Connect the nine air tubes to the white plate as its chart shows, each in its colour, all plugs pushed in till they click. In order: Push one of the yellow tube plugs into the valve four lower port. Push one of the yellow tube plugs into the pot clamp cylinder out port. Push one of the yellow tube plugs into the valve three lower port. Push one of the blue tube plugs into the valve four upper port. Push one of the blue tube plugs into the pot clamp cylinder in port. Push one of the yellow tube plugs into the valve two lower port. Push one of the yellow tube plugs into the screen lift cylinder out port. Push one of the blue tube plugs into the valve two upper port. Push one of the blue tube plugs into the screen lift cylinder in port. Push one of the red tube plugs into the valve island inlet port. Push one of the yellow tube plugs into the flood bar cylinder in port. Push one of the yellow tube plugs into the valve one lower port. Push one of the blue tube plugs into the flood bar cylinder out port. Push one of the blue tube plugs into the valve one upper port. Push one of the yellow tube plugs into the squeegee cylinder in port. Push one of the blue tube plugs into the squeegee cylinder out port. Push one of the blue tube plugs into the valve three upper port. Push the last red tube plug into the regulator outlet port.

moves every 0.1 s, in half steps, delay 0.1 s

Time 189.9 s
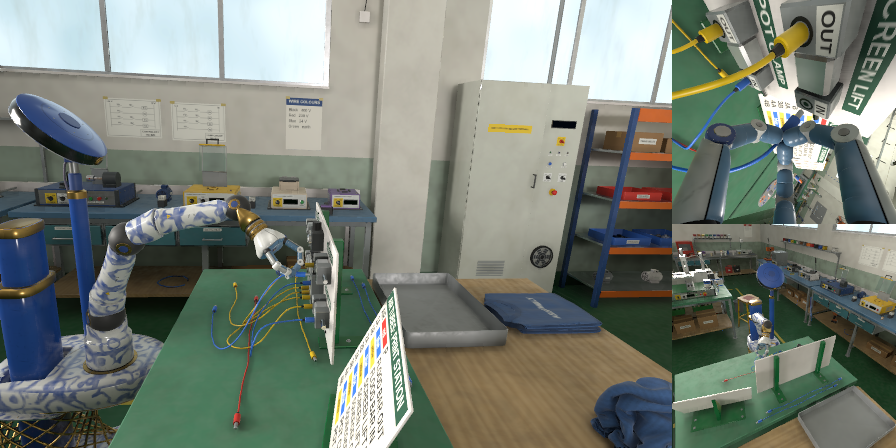C514 R474597511571561465536426443003t500490633i507504630m492506633e353585529

R471546445518516500500
R476574430524522501500
R479588420529526503500e489506473
R479592420529528503500
R477590420528528501500
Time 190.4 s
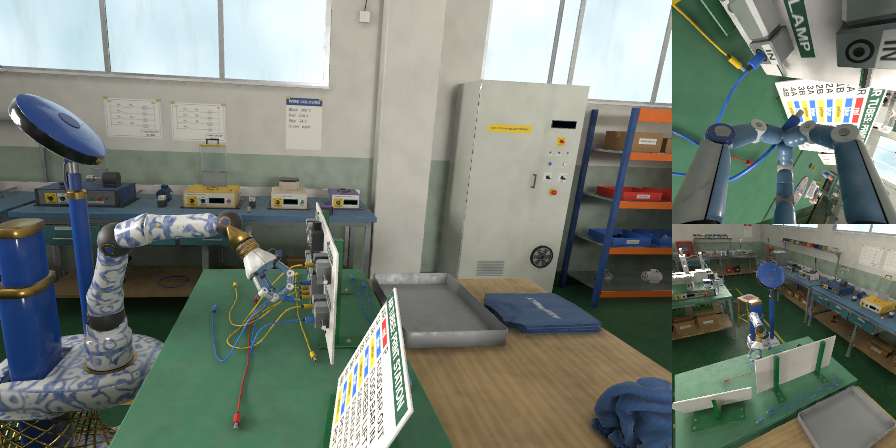C514 R468612496565568465525438426003t500490633i507504630m492506633e348584524

R477590420528528501500
R479590422527528503500e504530449
R479588424525528503500e508534449
R480584430520528502500e509532457
R483576442518524502500e510532461
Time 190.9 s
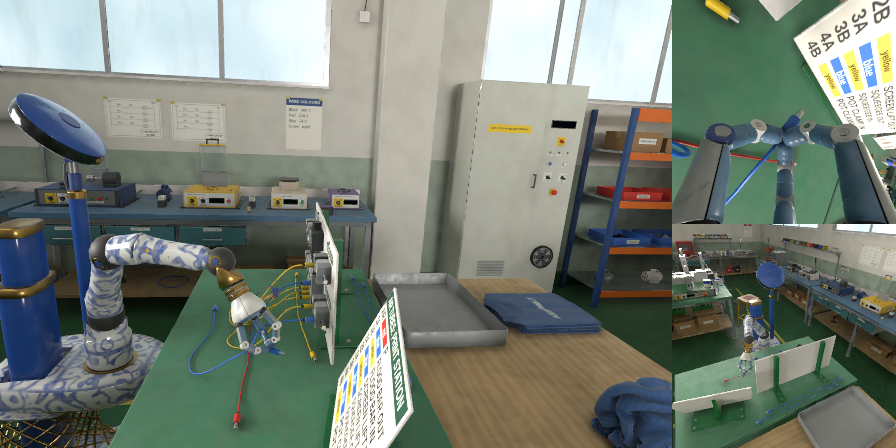C514 R462636475555577468504460409003t500490633i507504630m492506633e349591512

R489566457514520502500e508530463
R492558469510514501500e507524473
R497550488506510501500e504516485
R498542496e505510493
R500524500502502500500
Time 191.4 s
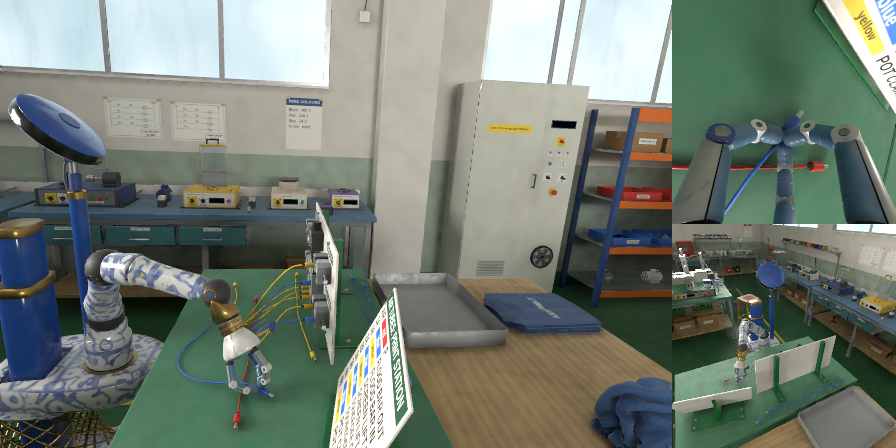C514 R460654464549582469489471405003t500490633i507504630m492506633e350598504

R500508500500502500500
hold
hold
Ri500500502
Rt500499499i503501502m500498498
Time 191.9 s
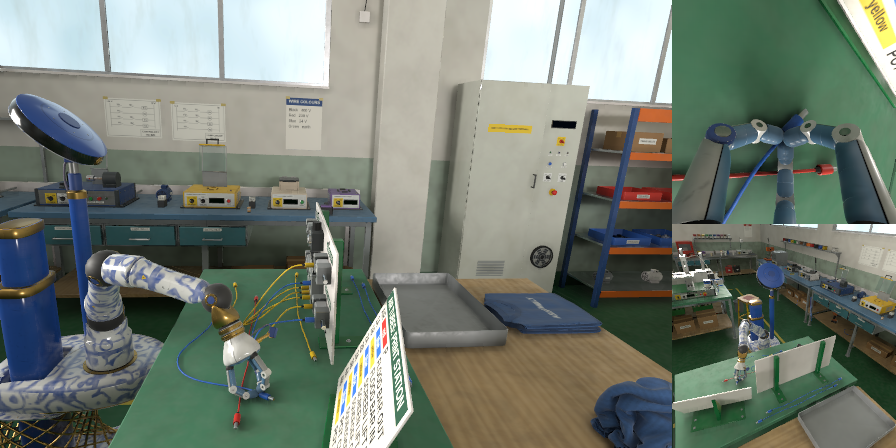C514 R459656464548582469487471405003t500490632i507504629m492507633e351598504

Rt500493500i507504503m494501499
Rt500489501i511506503m490504499
Rt500489502i511507504m489505501
Rt500489502m491504501
Rt500491502i503502501m493503502
Rt500492502m494502501
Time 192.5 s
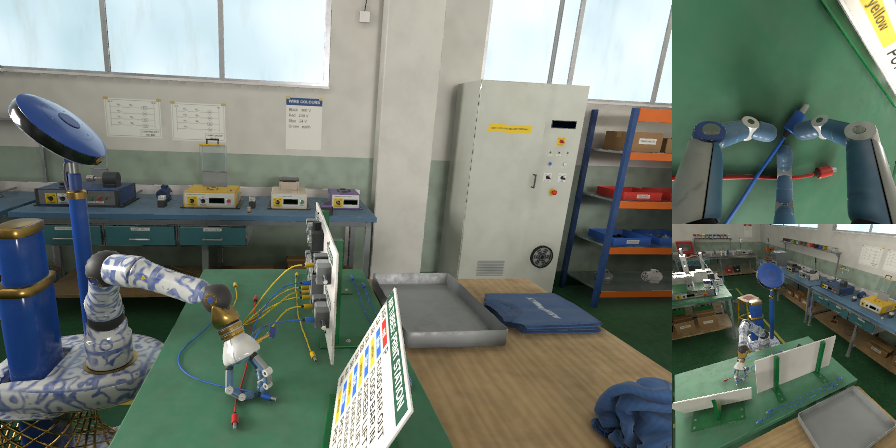C514 R459656464548582469487472405023t500482631i518511633m484510632e351598504

Rt500493502
Rt500493503
Rm496500502
hold
Rt500494504m497500502
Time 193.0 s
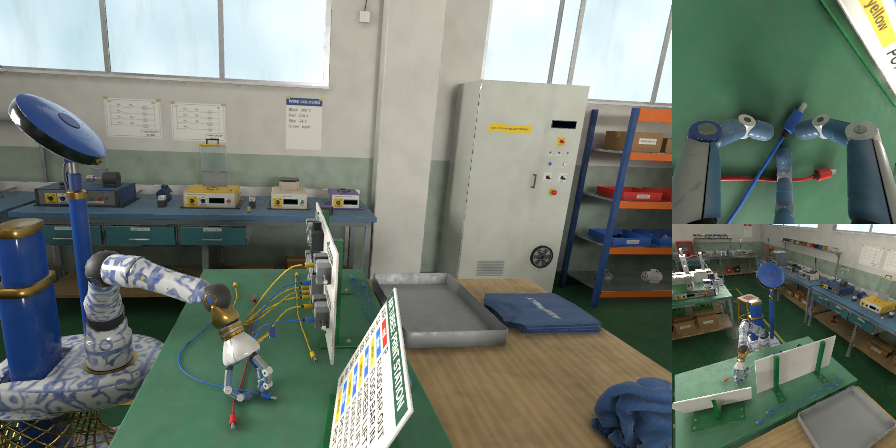C514 R459656464548582469487472405028t500479631i519511633m481512632e351598504

hold
Rm498499502
hold
Rt500495503
hold
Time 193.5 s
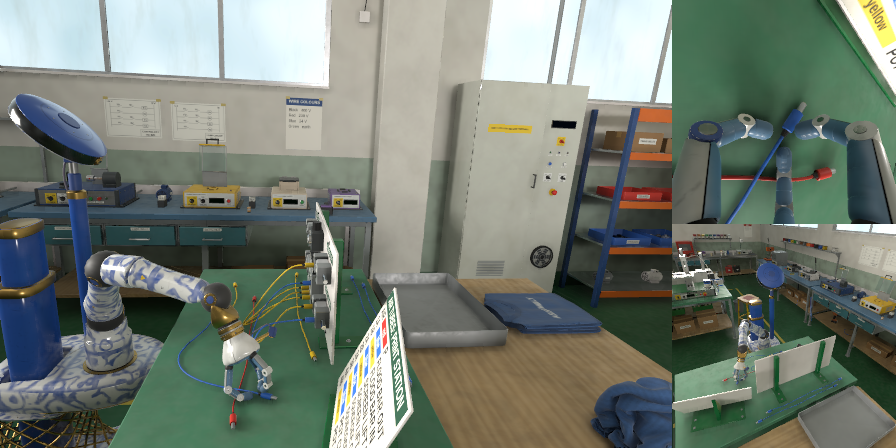C514 R459656464548582469487472405028t500478633i519511633m481511633e351598504

Rm499499501
hold
Rt500496503
Rm499498501
hold
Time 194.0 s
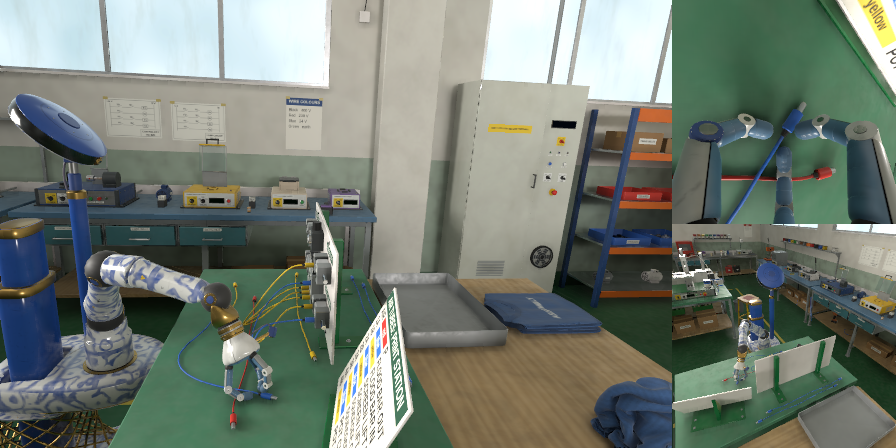C514 R459656464548582469487472405028t500478633i519511633m481511633e351598504

Rt500496502m499498501
hold
Rm499498500
hold
hold
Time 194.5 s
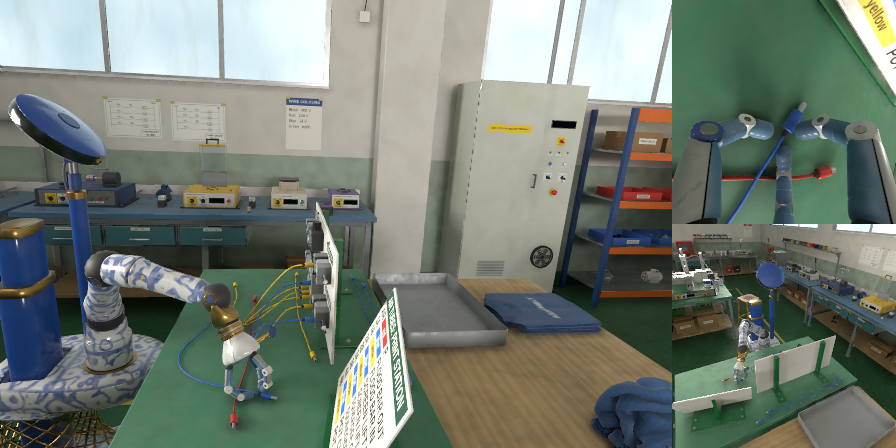C514 R459656464548582469487472405027t500479633i519511633m482511633e351598504

Rt500496502
hold
Rm499499500
hold
R502508502498498500500
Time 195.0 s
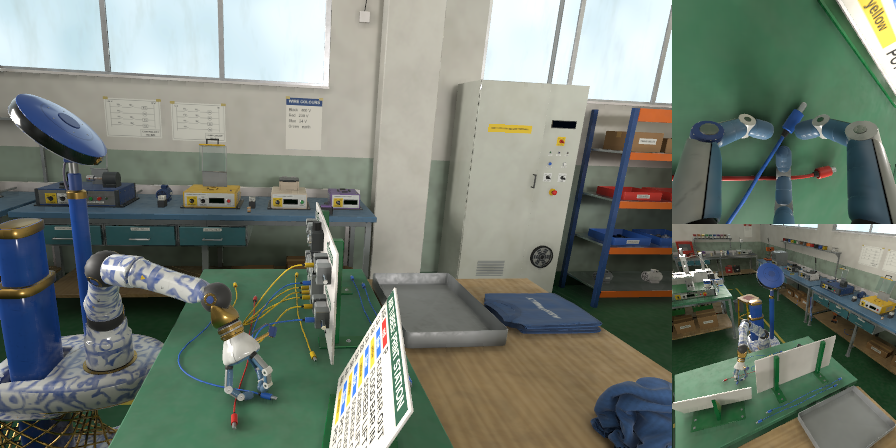C514 R459656464548582469487472405027t500479633i519511633m482510633e351598504

R500496500498490500500
R498480500498480500500
R494476499498472500500t500498501m500501500
R492482499500466500500t500502499m501501500
R494490499500472500500t500504498
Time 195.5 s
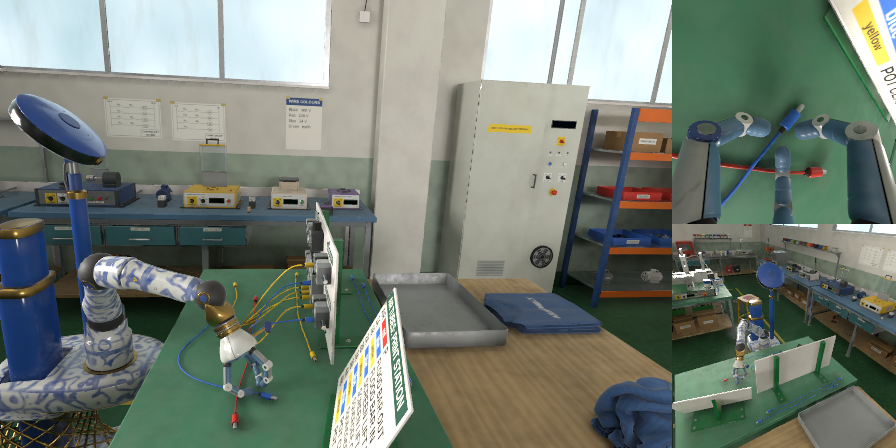C514 R458653465552582477503471404029t500475635i519511633m481510633e348599501

R496494498500484498500
hold
R500500500500498500500
hold
hold
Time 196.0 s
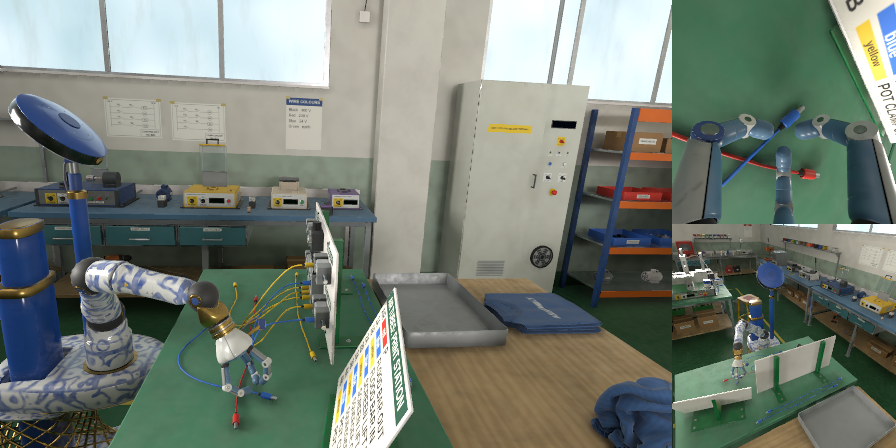C514 R458652465555582482513471405027t500479633i519511633m482510633e345601498

R512514497
R523530493500498500500
R520534496t500502498i497498498m503498498
R508526497t500501500i499499500m501500500
R502518498t500501500i497498499m503499499
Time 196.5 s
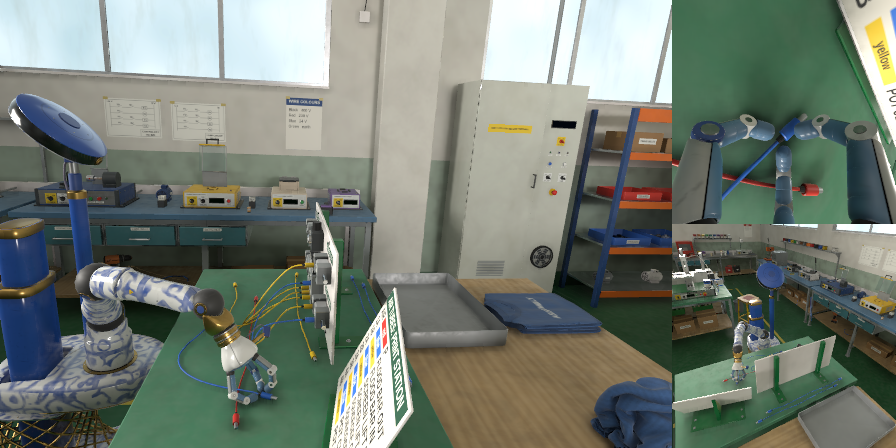C514 R461656464555582483514471405024t500481631i518510632m483510632e348604496

Rt500501501i497498499m503498499
R504516496t500501500
Rm501498499
R504516496i498499500m501498500
Rt500503500i496498498m504497498
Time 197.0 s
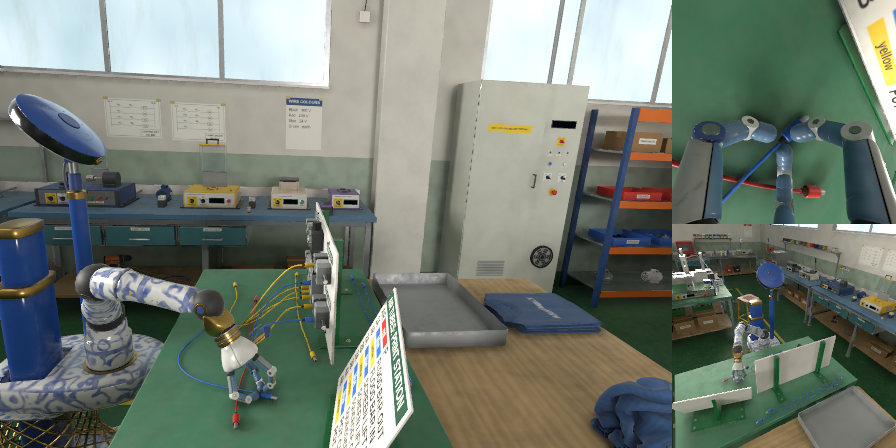C514 R461656464555582484514472405018t500482630i514508631m486509631e349605496

Rt500505499i493496496m506495496
Rt500506499m506496497
Rt500503500i497498499m503498499
Rt500499502i500501502m500500501
hold
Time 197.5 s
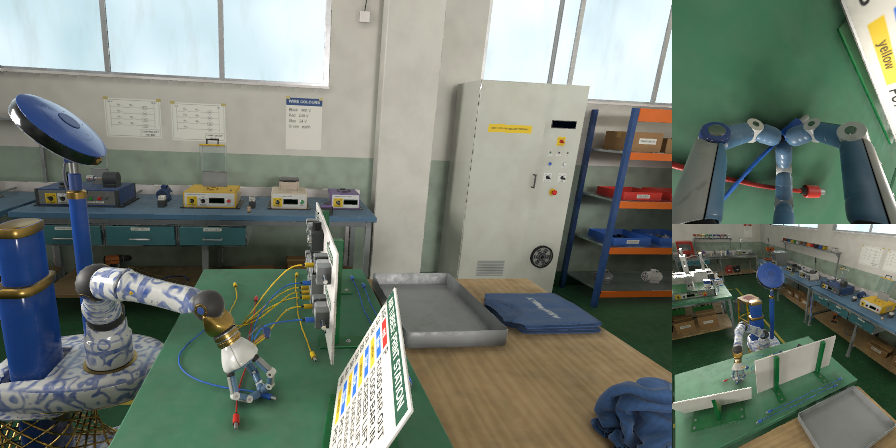C514 R461657464555582483514472405008t500488629i511505628m490506629e349605496

R502512498
R502508498
R502502498
hold
Rt500501500i499500501m502499500
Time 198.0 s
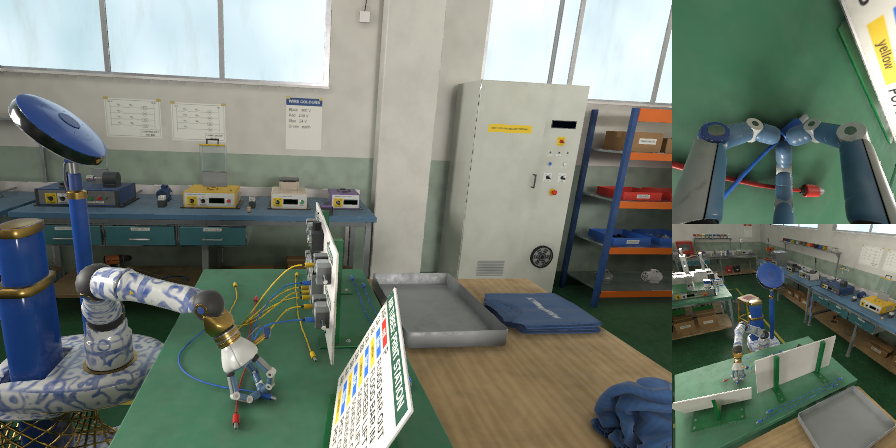C514 R461657463555582483514472405009t500486631i511506629m490506630e349604496

hold
Ri498499501
hold
hold
R503482506498498500500
R504458518496496498500
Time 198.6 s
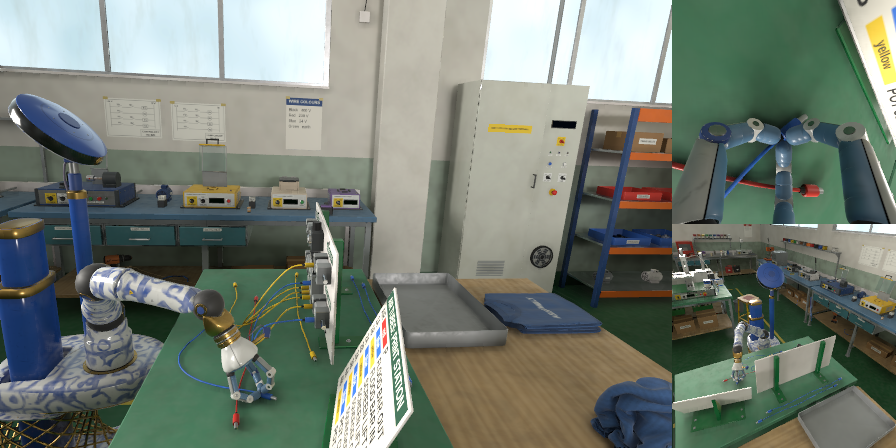C514 R461656463555582483514471405008t500487631i510505630m490505631e349604496

R507430543487490495500t500502500i498499500m502499499
R508414566481484492500t500501501i500500501m500500501
R509402579475480493500
R509400581473480493500t500501500m500499500
R511402581475480493500m501499500
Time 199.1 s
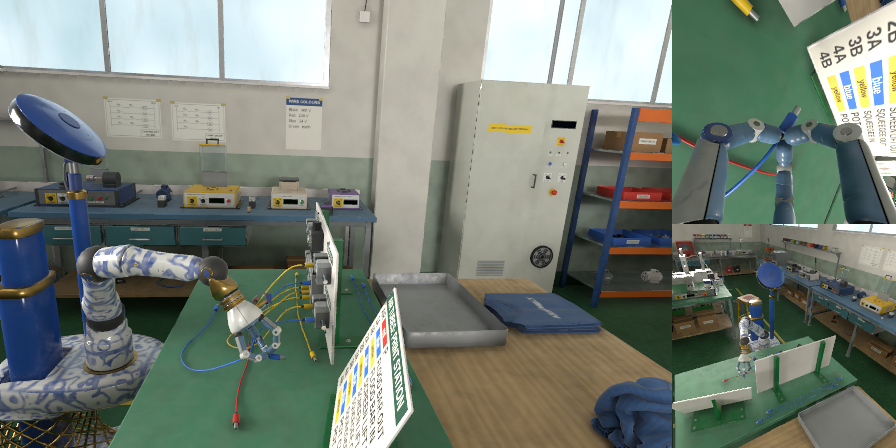C514 R463635478561576477523455414006t500488632i509505631m491506631e345595504

R511402581475482493500i499500500
R511402581473482493500
R511402581471482493500t500502500
R517408577473484495500
R522418572475486495500
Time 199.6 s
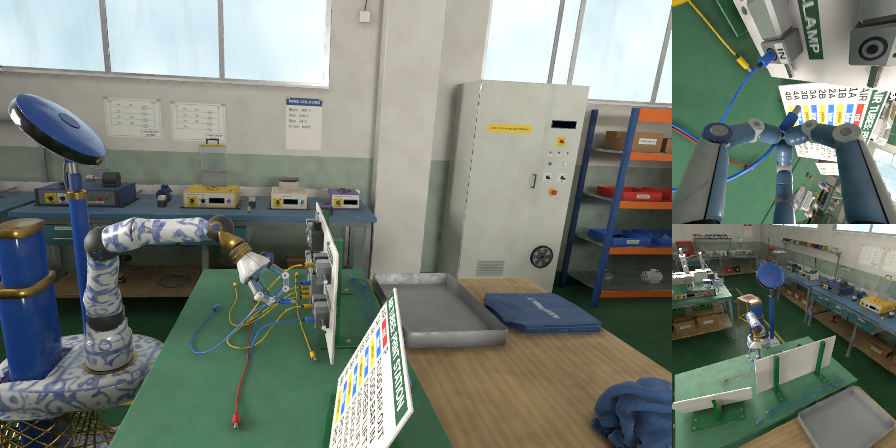C514 R467609500570565471533434433005t500488632i508505631m491506632e343585518

R532450551481490496500t500502499m502498499
R539480528488494497500i499499500
R534496512
R519498506498498498500
hold
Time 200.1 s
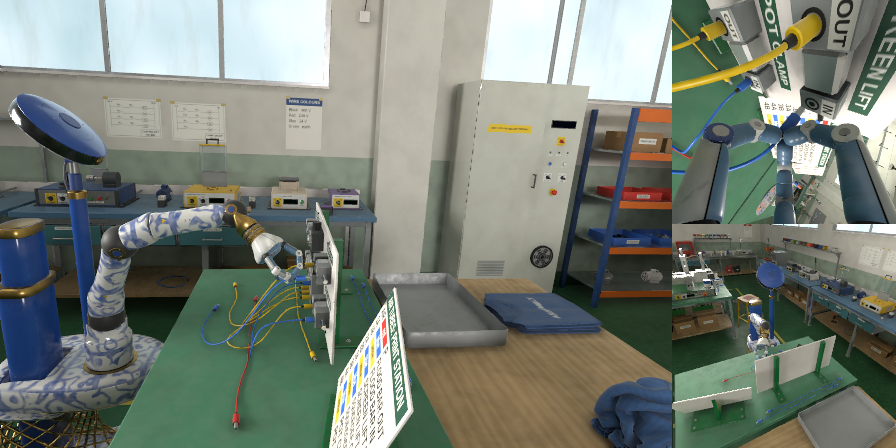C514 R475599510573560468536426443004t500489633i507504631m492506632e351586524

hold
hold
hold
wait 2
R502496500498508504500
R504492500497516510500
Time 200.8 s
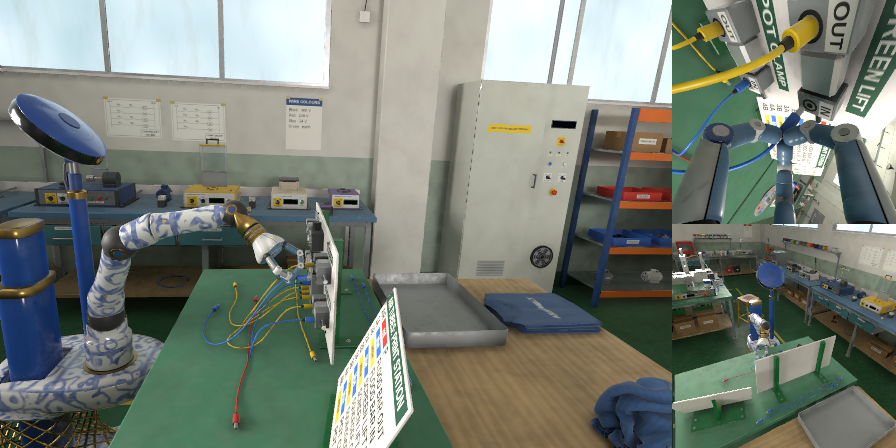C514 R475599509573560468536426444004t500489633i507504631m492506632e351586524

R504492500497520512500
R504494498499518510500
R502496500499512508500
R502500500498508504500
hold
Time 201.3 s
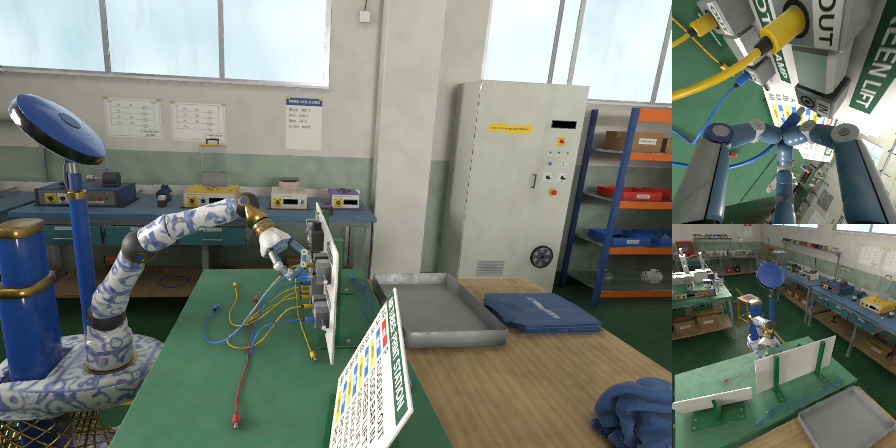C514 R476598509563566458535428439004t500489633i507504631m492506632e362590529

R500498500498502500500
hold
R500500500
hold
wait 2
R504498504500498502500
